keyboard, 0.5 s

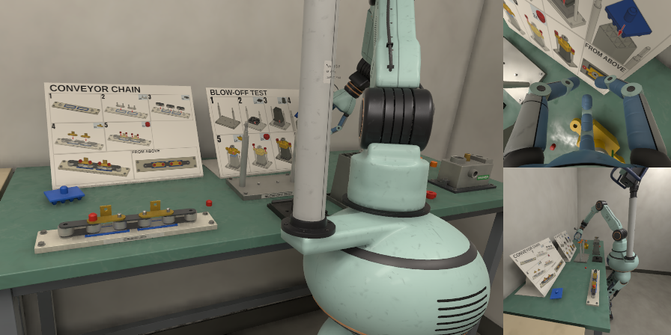R 259 239 1251, -52 83 17, 74 35 57, 27, tips 0 -22 146, 19 11 147, -19 11 147. Base. Camera 394, 2 31 95, 100 -7 0

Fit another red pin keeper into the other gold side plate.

> d77 f50 w54 k17 e27 j14 x1
